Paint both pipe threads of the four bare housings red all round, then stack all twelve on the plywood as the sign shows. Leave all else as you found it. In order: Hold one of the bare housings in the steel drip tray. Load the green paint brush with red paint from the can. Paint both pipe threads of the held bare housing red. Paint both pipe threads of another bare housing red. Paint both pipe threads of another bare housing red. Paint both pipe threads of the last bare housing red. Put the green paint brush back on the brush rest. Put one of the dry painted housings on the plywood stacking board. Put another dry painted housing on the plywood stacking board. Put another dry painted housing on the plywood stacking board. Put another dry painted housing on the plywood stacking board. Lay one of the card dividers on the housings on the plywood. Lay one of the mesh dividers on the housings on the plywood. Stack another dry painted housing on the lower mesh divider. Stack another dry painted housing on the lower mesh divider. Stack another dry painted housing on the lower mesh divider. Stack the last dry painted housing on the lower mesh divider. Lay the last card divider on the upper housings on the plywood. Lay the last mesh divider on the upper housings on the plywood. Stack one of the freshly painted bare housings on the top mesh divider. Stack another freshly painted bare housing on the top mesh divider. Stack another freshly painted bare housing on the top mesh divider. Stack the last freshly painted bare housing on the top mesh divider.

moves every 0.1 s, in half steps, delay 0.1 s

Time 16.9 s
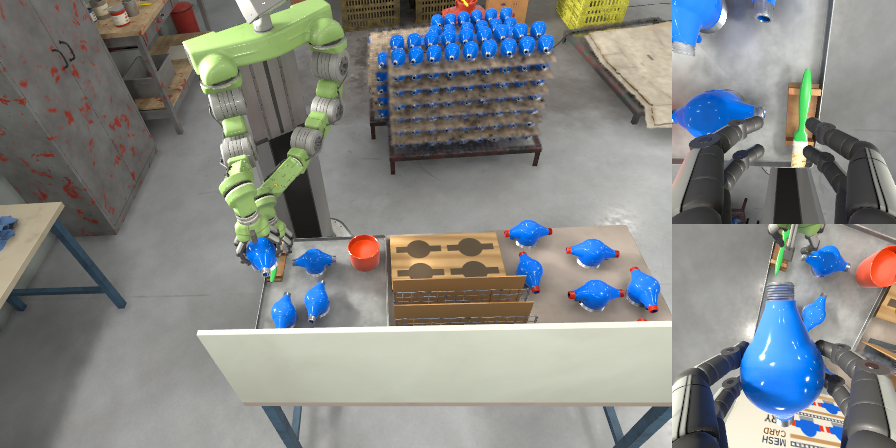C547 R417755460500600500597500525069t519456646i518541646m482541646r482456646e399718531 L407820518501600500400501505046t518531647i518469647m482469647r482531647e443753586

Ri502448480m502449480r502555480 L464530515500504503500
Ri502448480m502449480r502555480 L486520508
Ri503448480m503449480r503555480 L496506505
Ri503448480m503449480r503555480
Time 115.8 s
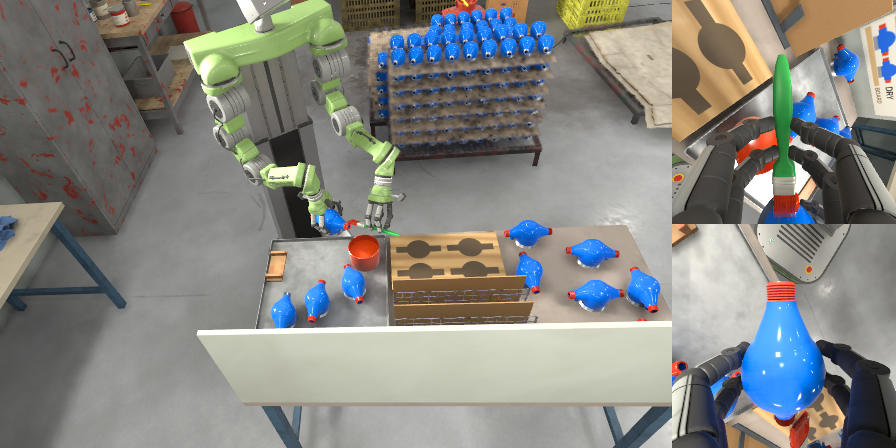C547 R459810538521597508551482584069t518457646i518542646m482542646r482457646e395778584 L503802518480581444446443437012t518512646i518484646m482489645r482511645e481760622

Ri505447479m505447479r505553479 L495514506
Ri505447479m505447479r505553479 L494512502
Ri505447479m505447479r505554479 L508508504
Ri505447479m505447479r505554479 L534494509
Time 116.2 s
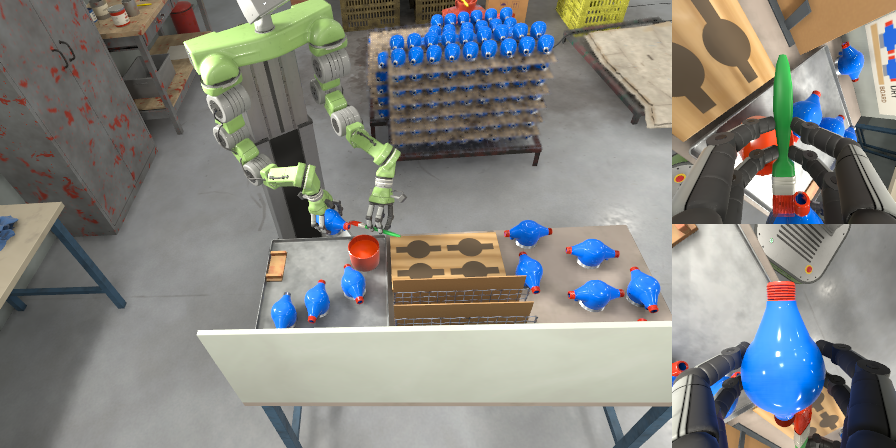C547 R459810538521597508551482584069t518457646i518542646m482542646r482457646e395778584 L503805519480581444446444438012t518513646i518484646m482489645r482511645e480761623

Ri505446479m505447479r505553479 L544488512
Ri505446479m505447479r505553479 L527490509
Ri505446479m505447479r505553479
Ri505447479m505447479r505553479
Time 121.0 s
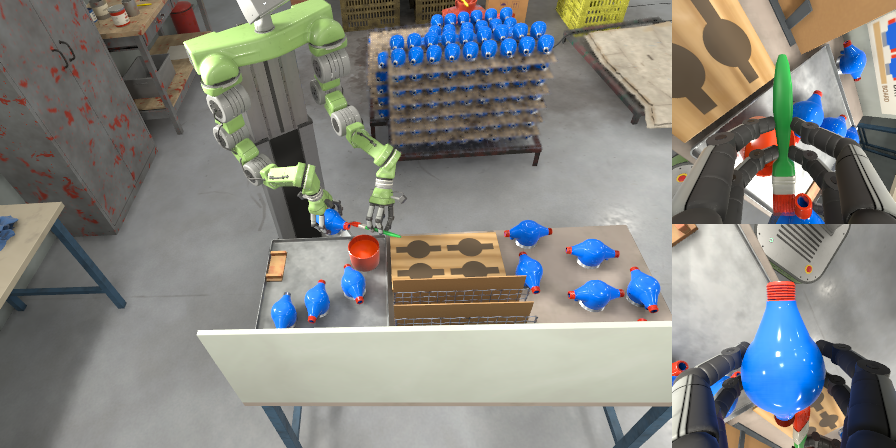C547 R459810538521597508551482584069t518457646i518542646m482542646r482457646e395778584 L507805520481581445445444437012t518512646i518484646m482489645r482511645e482760622

Ri506447479m506447479r506553479 L515494506
Ri506446479m506447479r506553479
Ri506446479m506447479r506553479
Ri506447479m506447479r506553479
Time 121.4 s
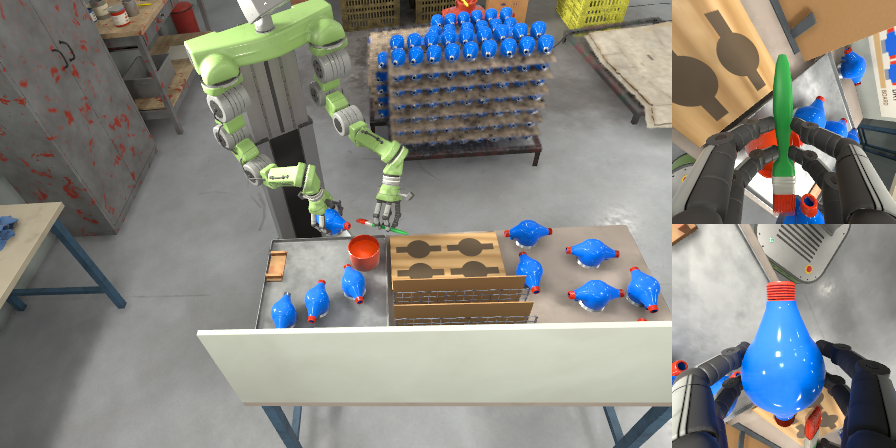C547 R459810538521597508551482584069t518457646i518542646m482542646r482457646e395778584 L509804520481581445445444437012t518512646i518484646m482489645r482511645e482760621

Ri506447479m506447479r506553479 L498498501
R498494501i506447479m506447479r506553479 L502498499
R498482501i506446479m506447479r506553479 L512498489
R496468498498498501500i506446479m506447479r506553479 L519496475
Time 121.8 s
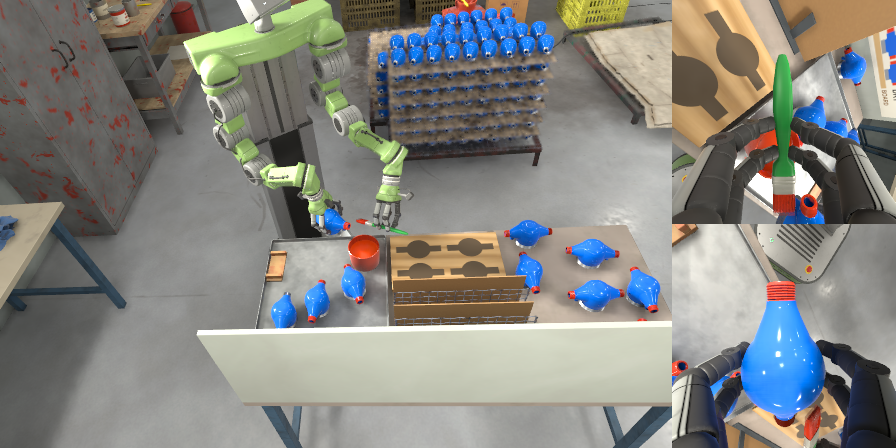C547 R459809538521597507551482584069t518457646i518542646m482542646r482457646e395778584 L510804519481581445445445437012t518512646i518484646m482489645r482511645e483760620

R491454492498492504500i506447479m506447479r506553479 L517498452498498501500e523506455
R485450484499486506500i506447479m506447479r506553479e507470492 L508502438e524508446
R477460473496478508500i506447479m506447479r506553479 L501502442
R469476463496472511500i506446479m506447479r506553479 L496502455
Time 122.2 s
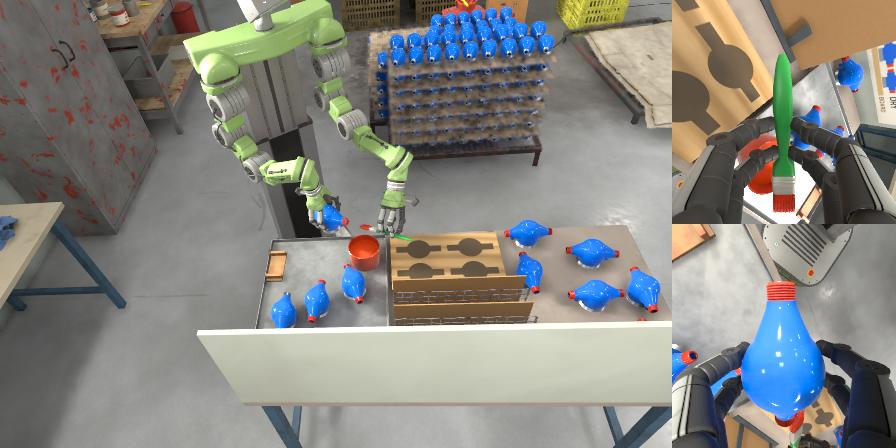C547 R457801536518598508546485588069t518457646i518542646m482542646r482457646e397771581 L513804509480581445446444437012t518512646i518484646m482489645r482511645e488760610

R463494458494468512500i506447479m506447479r506553479 L495500476
R461510455493468510500i506447479m506447479r506553479 L496498495
R459530453492468509500i506447479m506447479r506553479
R461542455490468510500i506446479m506447479r506553479
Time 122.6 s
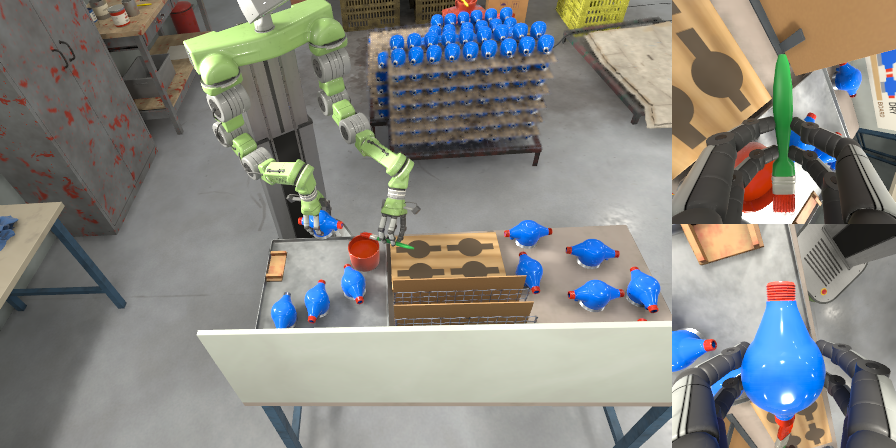C547 R449802526509599507525491596069t518457646i518542646m482542646r482457646e398767578 L512805504481581445446444437012t518512646i518484646m482489645r482511645e488759608

R462560456490468510500i506446479m506447479r506553479
R467570460490470507500i506446479m506447479r506553479 L500498500
R475572471492476506500i506446479m506447479r506553479
R482564483494484505500i506446479m506447479r506553479
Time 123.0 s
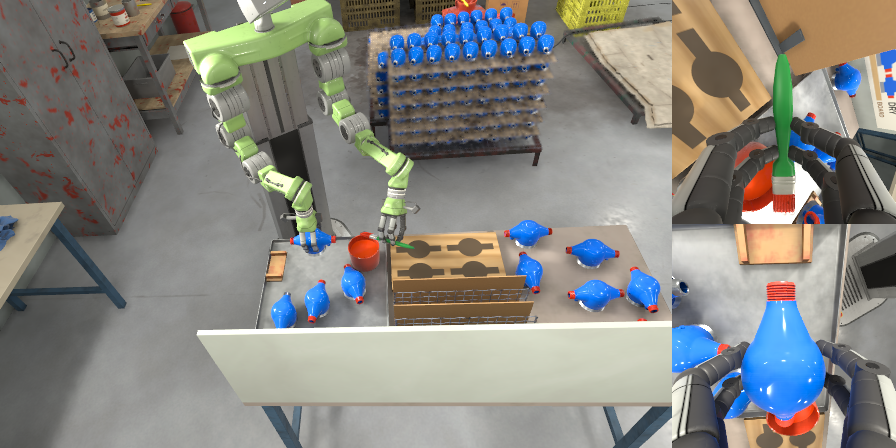C547 R441818516501600502502498600069t518457646i518542646m482542646r482457646e397773577 L512805504481581444446444437012t518512646i518484646m482489645r482511645e488759608

R491550494i506447479m506447479r506553479
R497534500i506446479m506447479r506553479
R498514501497500500500i506446479m506447479r506553479
R498502501i506446479m506447479r506553479
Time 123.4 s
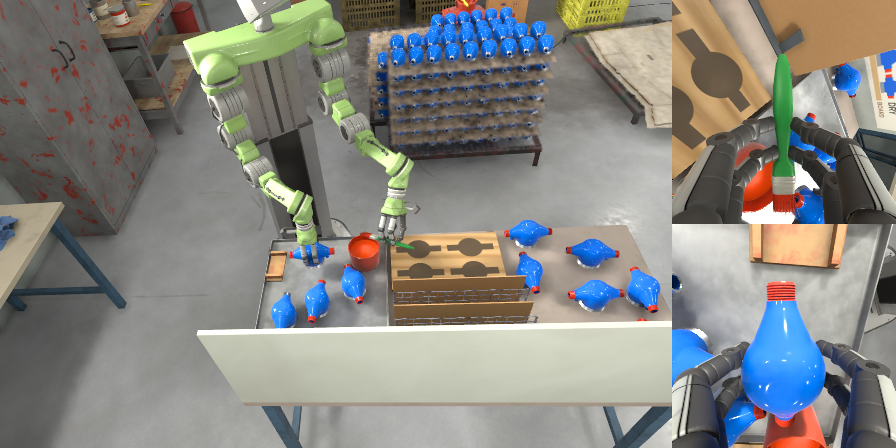C547 R440827515500600500498500600069t518457646i518542646m482542646r482457646e396776577 L512805504481581444446444437012t518512646i518484646m482489645r482511645e488759608

Ri506446479m506447479r506553479
Ri506446479m506447479r506553479
Ri506446479m506447479r506553479
Ri506446479m506447479r506553479
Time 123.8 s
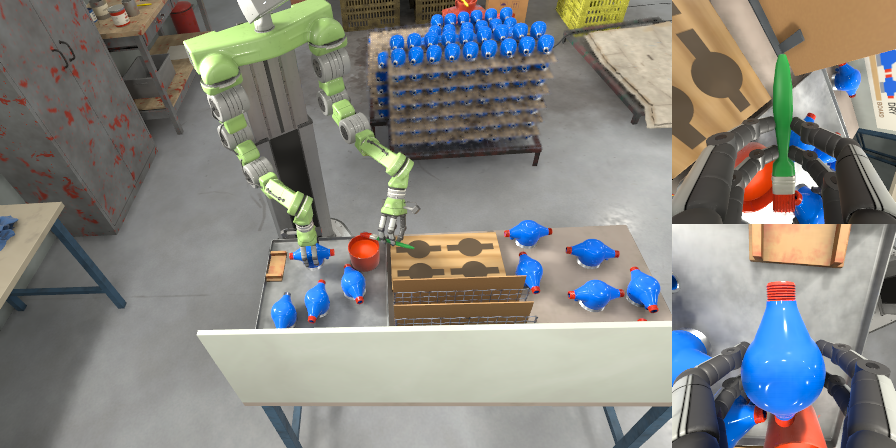C547 R440827515500600500498500600069t518457646i518542646m482542646r482457646e396776578 L512805504481581444446444437012t518512646i518484646m482489645r482511645e488759608

R500496503i506446479m506447479r506553479
R501506504i506446479m506447479r506553479
R501518504499500498500i506446479m506447479r506553479
R500532503i506446479m506447479r506553479
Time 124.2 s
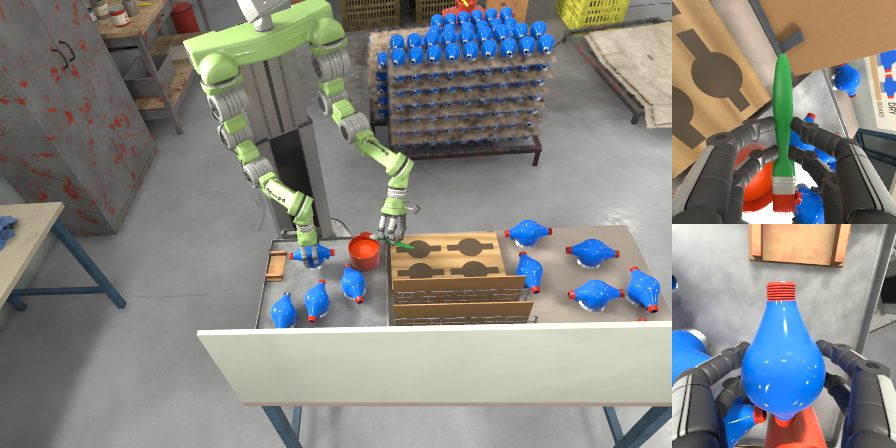C547 R440829515500600500498500600069t518457646i518542646m482542646r482457646e396777578 L512805504481581444446444437012t518512646i518484646m482489645r482511645e488759608

R500536503i506446479m506447479r506553479
R500530503i506446479m506447479r506553479
R501518502i506446479m506447479r506553479
R498508501i506446479m506447479r506553479
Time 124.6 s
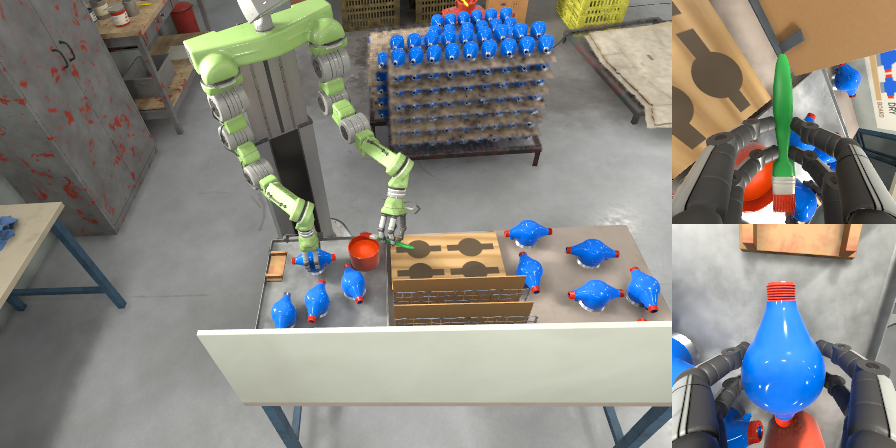C547 R441836515500600500498500600069t518457646i518542646m482542646r482457646e396779578 L512805504481581444446444437012t518512646i518484646m482489645r482511645e488759608

Ri506446479m506447479r506553479
Ri506446479m506447479r506553479
R500494503i506446479m506447479r506553479
Ri506446479m506447479r506553479
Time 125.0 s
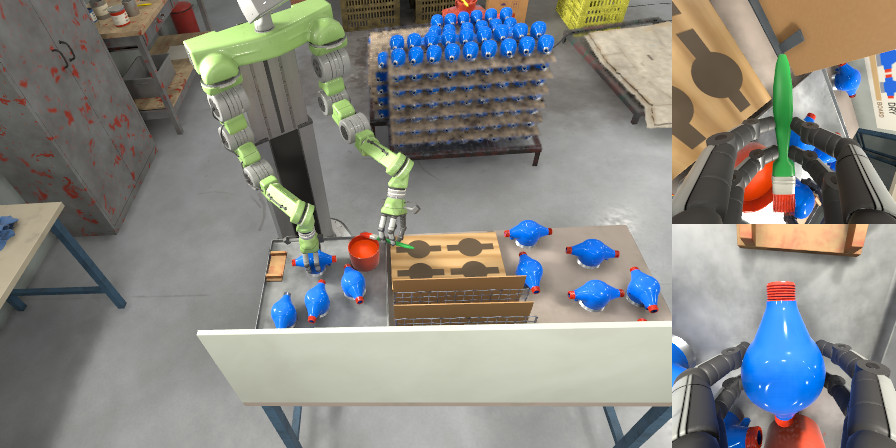C547 R440837515500600499498501600069t518457646i518542646m482542646r482457646e395780579 L512805504481581444446444437012t518512646i518484646m482489645r482511645e488759608

Ri506446479m506447479r506553479
R498498501t499518497i503470494m503471494r503530494
R498496501t500501500i500500501m500500501r500500501
R500492503t500499500i500501500m500501500r500499500
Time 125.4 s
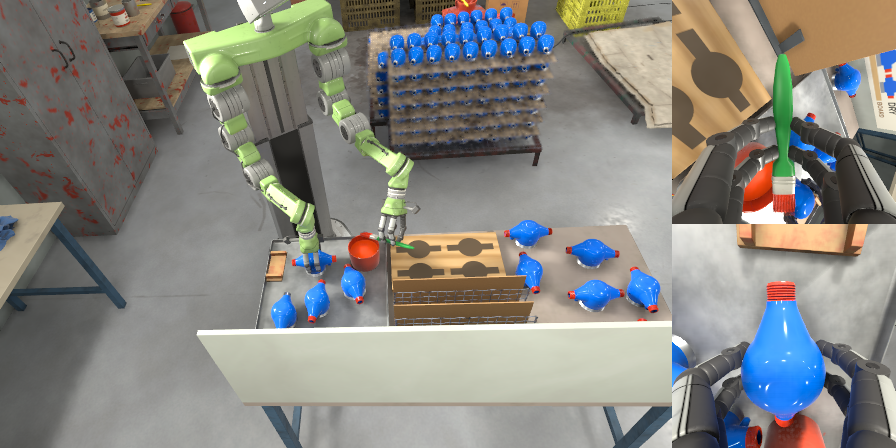C547 R441837515500600499498501600070t518456646i518542646m482542646r482456646e395780578 L512805504481581444446444437012t518512646i518484646m482489645r482511645e488759608

R500486503t500499500i500501500m500501500r500499500
R498476501502500499500t500499500i500501500m500501500r500499500
R497468500t500498500i500502500m500502500r500499500
R498464494500496500500t500492500i500509500m500509500r500493500
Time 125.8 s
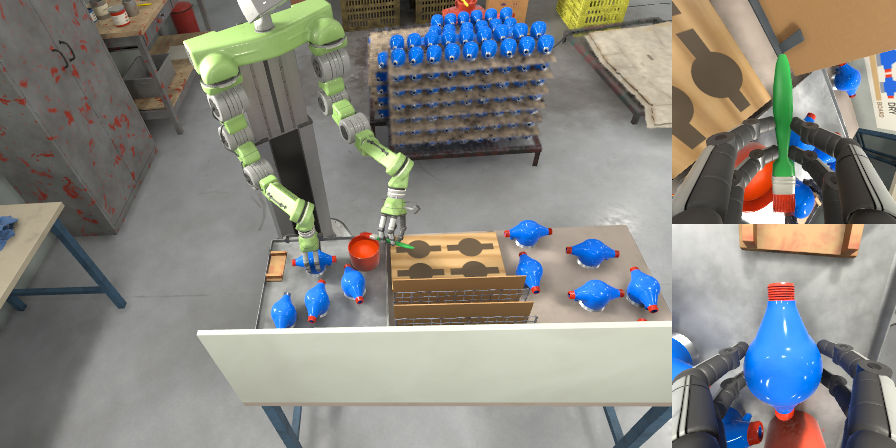C547 R441833515501600500498500600075t518454646i518545647m482545647r482454646e396778578 L512805504481581444446444437012t518512646i518484646m482489645r482511645e488759608

R498458487500488500500t500488500i500514500m500514500r500488500
R496454478500476500500t500484500i500517500m500517500r500484500
R492448466500468500500t500489500r500488500
R490448457500462500500
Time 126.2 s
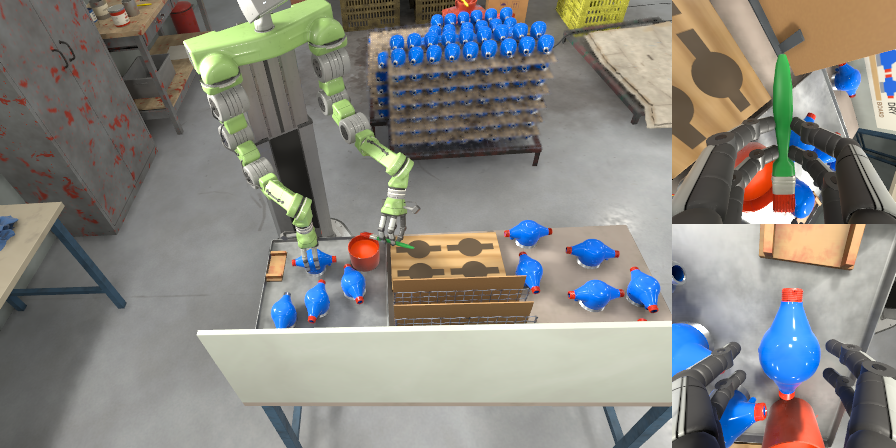C547 R440825512501600500486500599105t518439647i518560647m482560647r482440647e397774574 L512805504481581444446444437012t518512646i518484646m482489645r482511645e489759608

R488452451500460500500
R486458448498460501500
R483464445498460501500
R480468445500460500500
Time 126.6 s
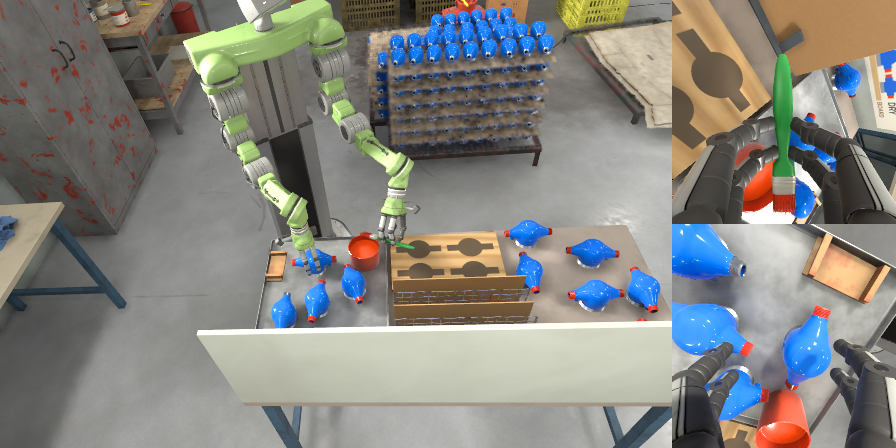C547 R438815501501600500459500591112t518436647i518564647m482563647r482436647e400767566 L512805504481581444446444437012t518512646i518484646m482489645r482511645e488759608

R479470446500460500500
R478474444498460501500
R475478444498460501500
R473482445500460500500
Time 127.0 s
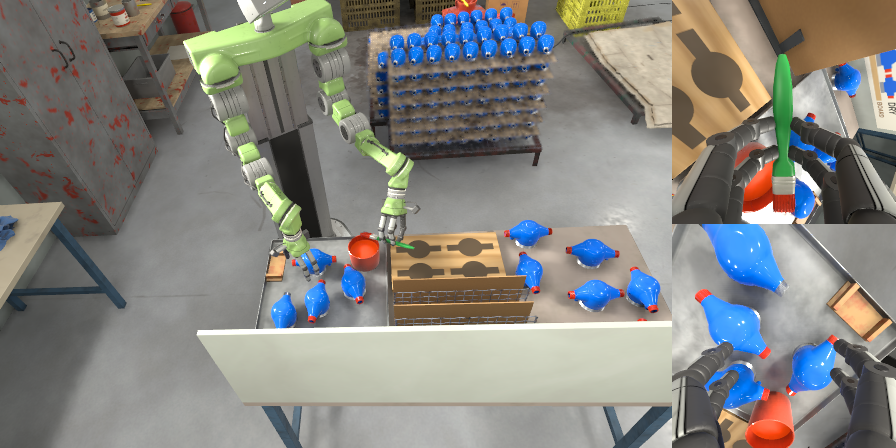C547 R432809487500600501432500573112t518436647i518564647m482563647r482436647e401761556 L512805504481581444446444437012t518512646i518484646m482489645r482511645e488759608

R472484446499460498500
R469488446497460500500
R467492447497460500500
R467496447498460501500
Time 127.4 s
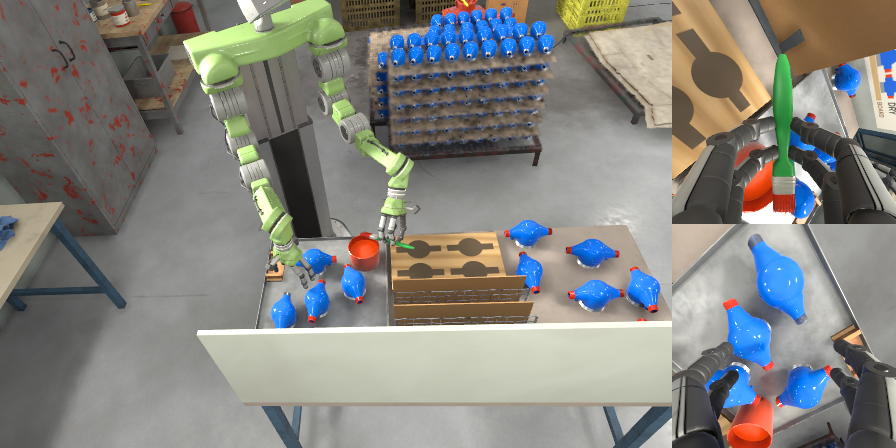C547 R427807477500600501415500553112t518436646i518564647m482563647r482436647e401755547 L512805504481581444446444437012t518512646i518484646m482489645r482511645e488759608

R467502450498460501500
R464510452499460498500
R465518457499462498500
R471524465497466500500
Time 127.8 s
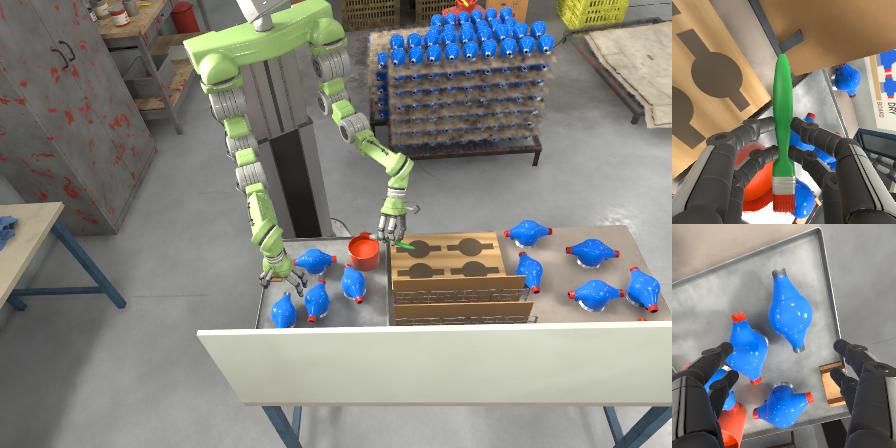C547 R420809466501600501404500526112t518436647i518564647m482563647r482436647e399751539 L512805504481581444446444437012t518512646i518484646m482489645r482511645e488759608

R478528474498472501500
R486530485498482501500
R492530493497492500500
R496522498
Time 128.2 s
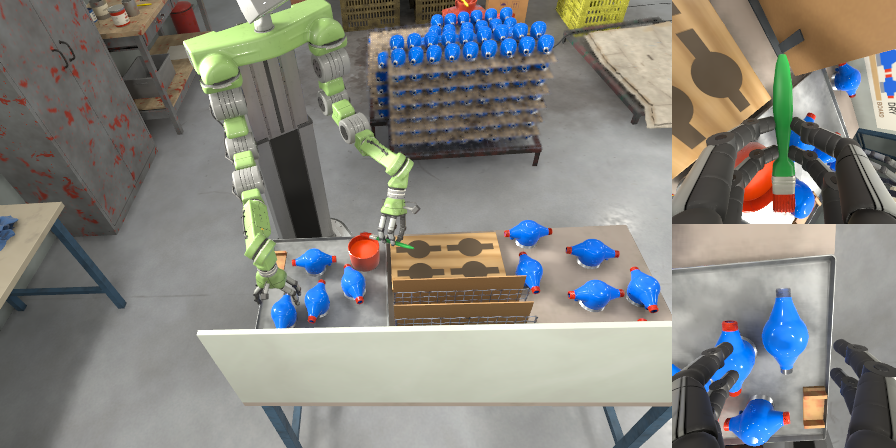C547 R416816460500600501400500509112t518436647i518564647m482563647r482436647e398752536 L512805504481581444446444437012t518512646i518484646m482489645r482511645e488759608

R498510501
R500500503500500500500
hold
R500498503
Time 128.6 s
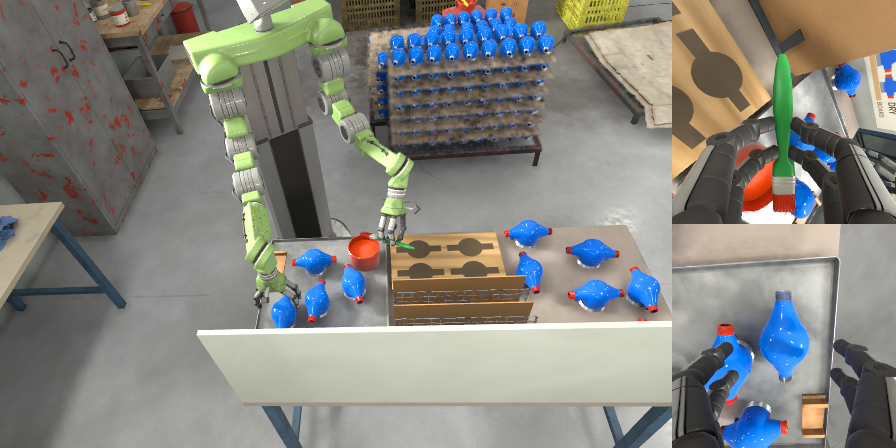C547 R416818460500600501400500509112t518436647i518564647m482563647r482436647e398752535 L512805504481581444446444437012t518512646i518484646m482489645r482511645e488759608

hold
hold
hold
hold
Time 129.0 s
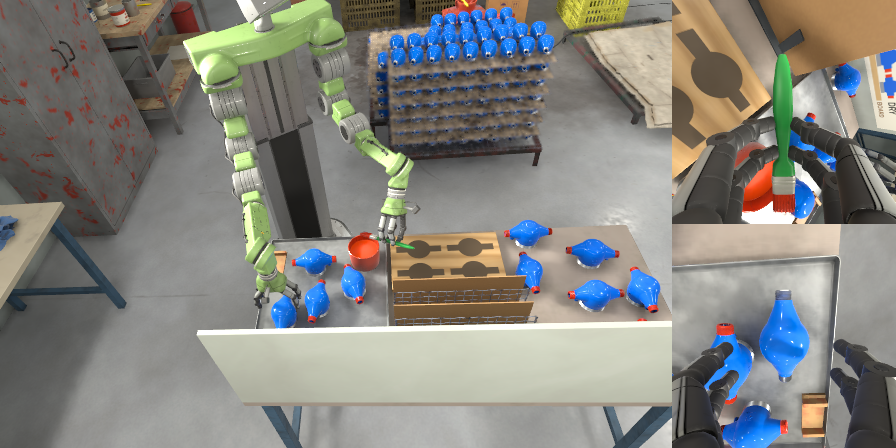C547 R416818460500600501400500509112t518436647i518564647m482563647r482436647e398752535 L512805504481581444446444437012t518512646i518484646m482489645r482511645e488759608

R500496503
hold
hold
hold
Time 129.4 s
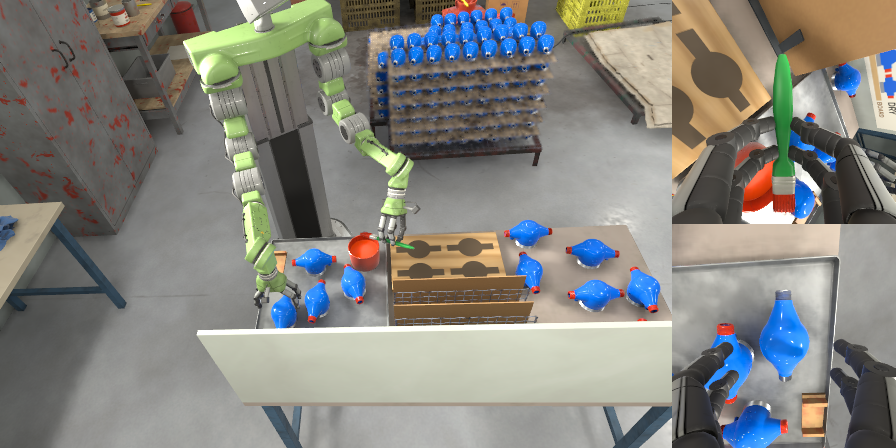C547 R416817460500600501400500509112t518436647i518564647m482563647r482436647e398752535 L512805504481581444446444437012t518512646i518484646m482489645r482511645e488759608

R500510503t500507500i500495500m500495500r500505500
R500526503t500513500i500489500m500489500r500511500
R500544503t500513500i500489500m500489500r500512500
R500556500497500500500i500489500m500489500r500512500
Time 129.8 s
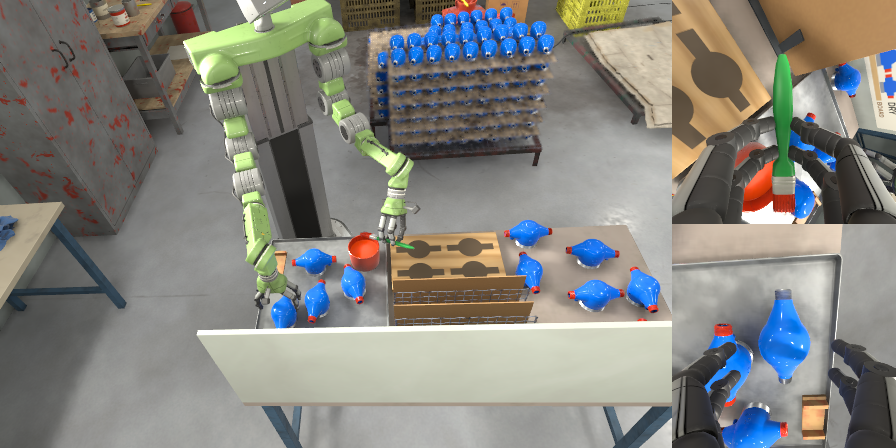C547 R416821460500600501400500509096t518445647i518557647m482557647r482443647e398754535 L512805504481581444446444437012t518512646i518484646m482489645r482511645e488759608

R500562500t500504500i500489500m500489500r500512500
R500560503t500503500i500489500m500489500r500512500
R500546503t500505500i500489500m500490500r500505500
R500530503t500507500i500495500m500500499r500505500
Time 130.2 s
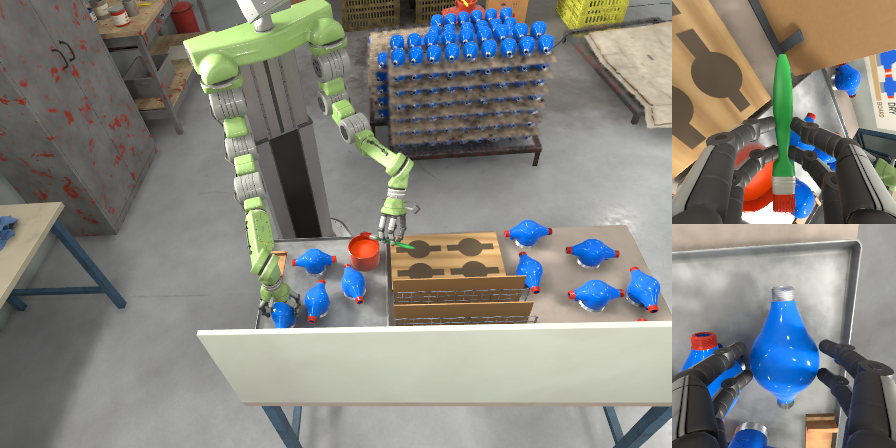C547 R416835460500600500400500509077t518452647i518545647m482545647r482455647e398758534 L512805504481581444446444437012t518512646i518484646m482489645r482511645e488759608

R500516503t500508500i500501500m500501500r500501500
Rt500503500i500490499m500490499r500510499
Rt500516498i500468494m500467494r500531494
Rt500530493i500448483m500448483r500549484
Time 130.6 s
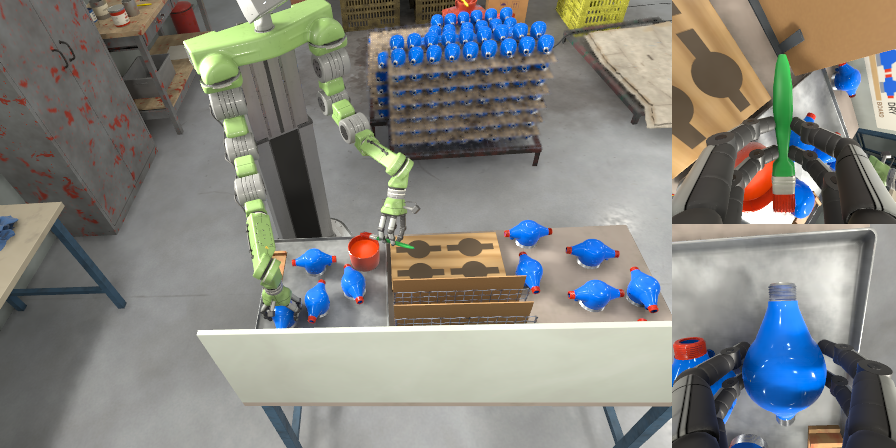C547 R416837460500600500400500509073t518456647i518544647m482544646r482456646e398758534 L512805504481581444446444437012t518512646i518484646m482489645r482511645e488759608

Rt500535491i500445479m500445479r500554480
Ri500447479m500447480
Rr500555480
Rt499535491
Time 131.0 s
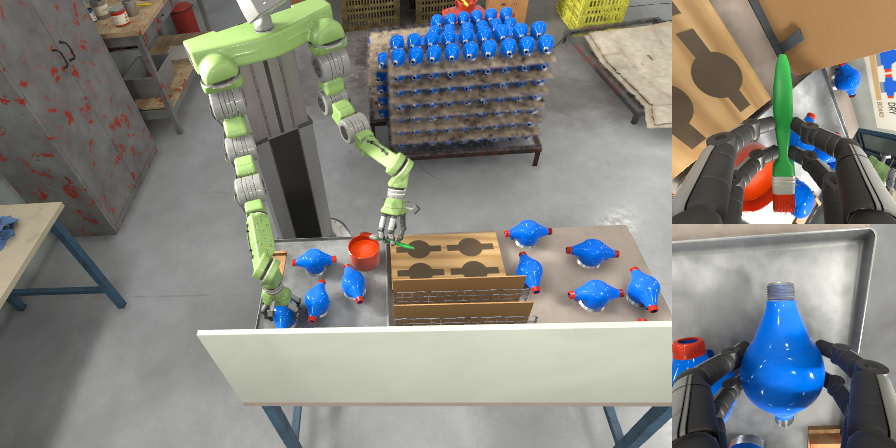C547 R416837460500600500400500509069t519457646i518542646m482541646r482456646e398758534 L512805504481581444446444437012t518512646i518484646m482489645r482511645e488759608

Lt500467479i500545469m500543468
hold
hold
L495490504498502497500
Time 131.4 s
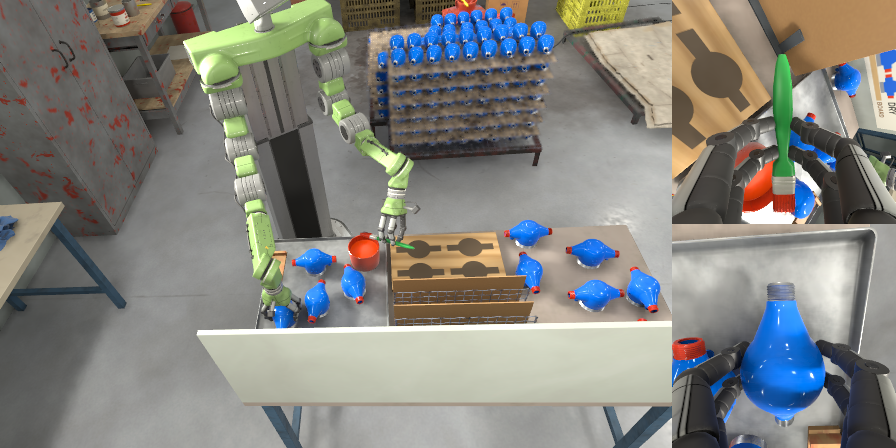C547 R416837460500600500400500509069t519457646i518542646m482542646r482456646e398758534 L512805504481581444446444437012t518512646i518484646m482489645r482511645e488759608

L492482506496504491500
L485476506492506483500
R500496503 L477478510490510477500
R500482503 L473478511488512471500
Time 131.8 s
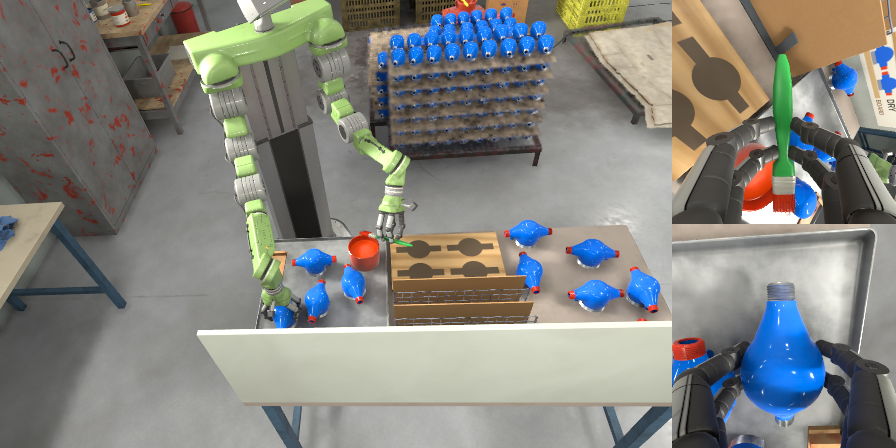C547 R416837460500600500400500509069t519457646i518542646m482542646r482456646e398758534 L509801505487580441438447442012t518512646i518484646m482489645r482511645e485761612

R501466504 L470482513486512468500
R506448508497496500500 L468484514484512469500
R511444522499492498500 L468488517483514471500
R521438541499482498500 L469490516481514469500
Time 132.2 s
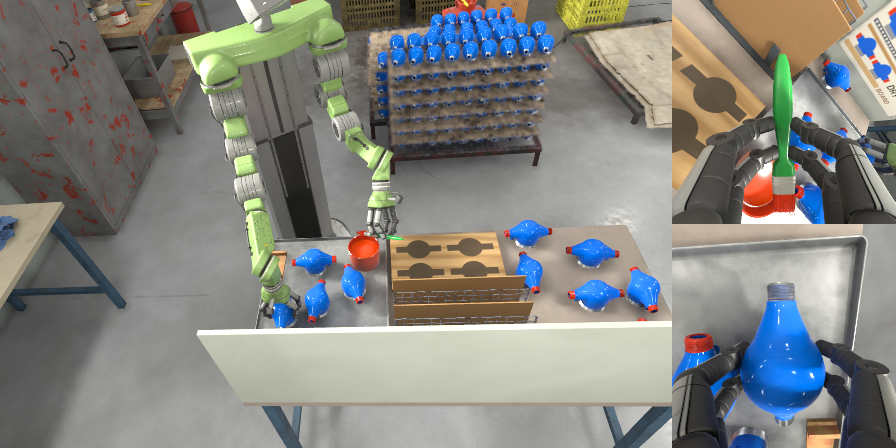C547 R417830462501600499400501506069t519457646i518542646m482542646r482456646e398758538 L503797507499575433422458454012t518512646i518484646m482489645r482511645e479764621

R533438560498474497500 L469496516481514469500
R544444577496468495500 L471500515481512472500
R548452589496466495500 L474504512483512475500
R551460594498464494500 L480510510485510481500
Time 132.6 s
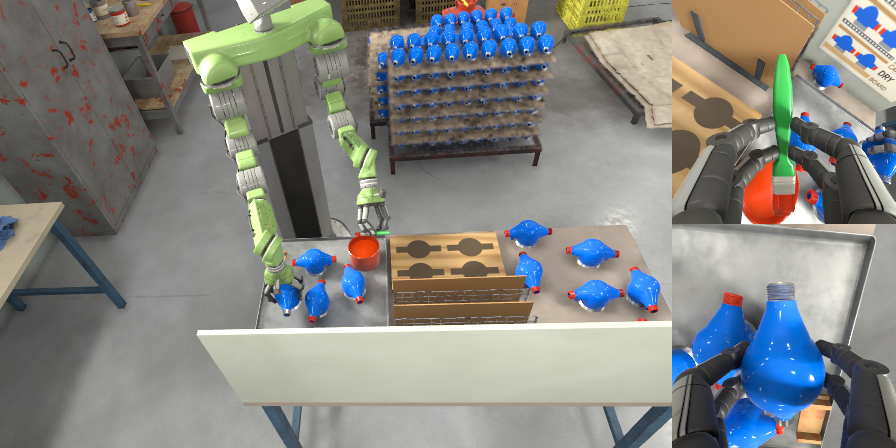C547 R423820474504600497401503488069t519457646i518542646m482542646r482456646e398761552 L498797509506566425412469465012t518512646i518484646m482489645r482511645e474769631

R553466596498464494500 L486516508489506486500
R553472596500464493500 L493534508494502492500
R553474596500464493500 L495548506
R554478597500464493500e492500562 L496562508
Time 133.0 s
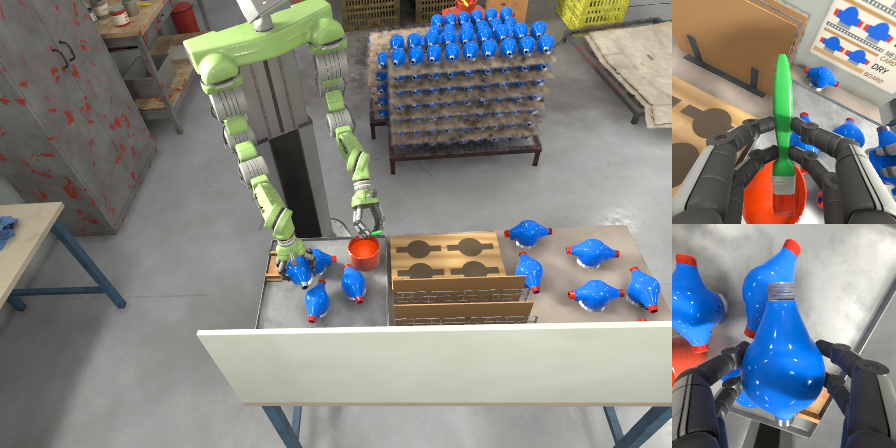C547 R434814493509600497407507463069t519457646i518542646m482542646r482456646e397763567 L496802510509561421408475470012t518512646i518484646m482489645r482511645e473772635

R554480597500464493500e491498557 L494568509
R554482597501462492500e490500553 L494560509
R554484597501462492500e488502547 L496540508
R552488598501462492500e490502543 L500504503
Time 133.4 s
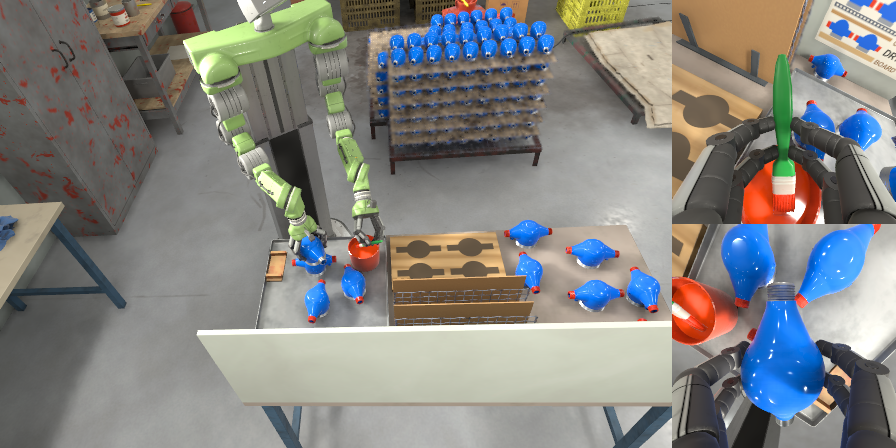C547 R445811513514599499421511440069t519457646i518542646m482542646r482457646e395764579 L495815511509561421408475470012t518512646i518484646m482489645r482511645e473775637

R551490597502462493500e488500537 L502470499e500498497
R547492588502464493500e492502529 L503444498e502494493
R542494576504468492500e497504512 L505432496501500502500e503486490
R531498557502476493500e495500514 L512438499503498508500e503490490
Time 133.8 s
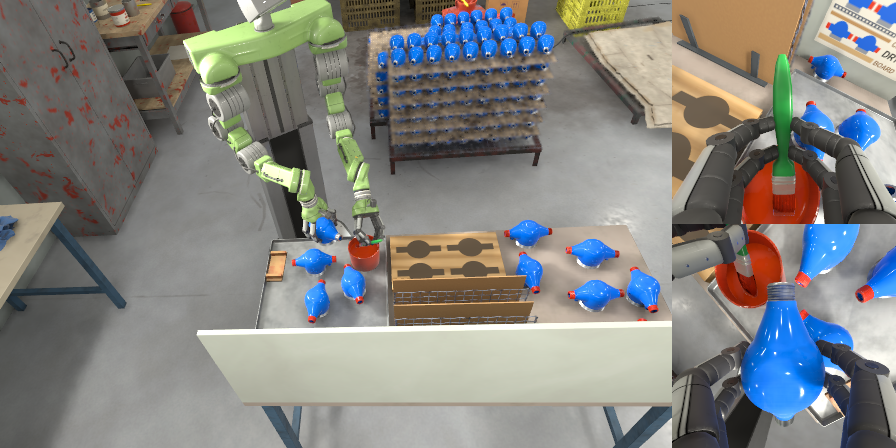C547 R456809532519598503439514422069t519457646i518542646m482542646r482457646e393764585 L495808511509560421408475470012t518512646i518484646m482489645r482511645e473773636

R519500538502484496500 L517454502508494514500
R509500518 L524474505511492522500
R502498506502496499500 L529488508516490528500
L532498513519488531500
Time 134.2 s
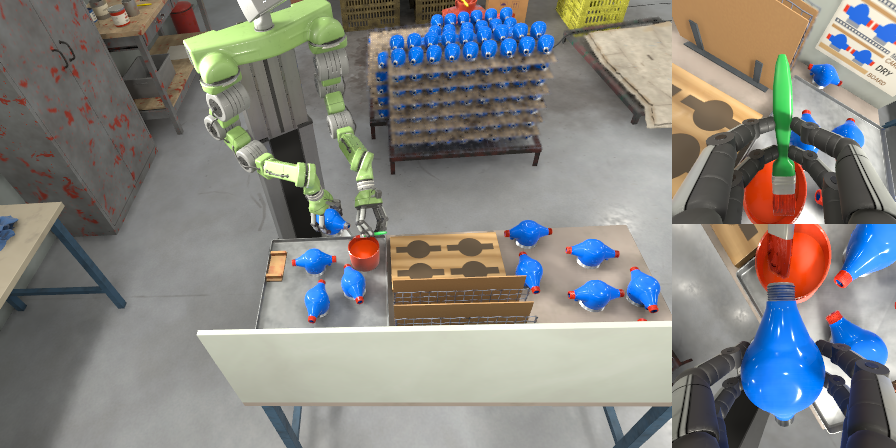C547 R459810538520598507448516416069t519457646i518542646m482542646r482457646e392764587 L499801511505566425413466465012t518512646i518484646m482489645r482511645e475770631

L534498515517486532500
L532502516517486532500
L532502516517488532500
L531504514519488531500
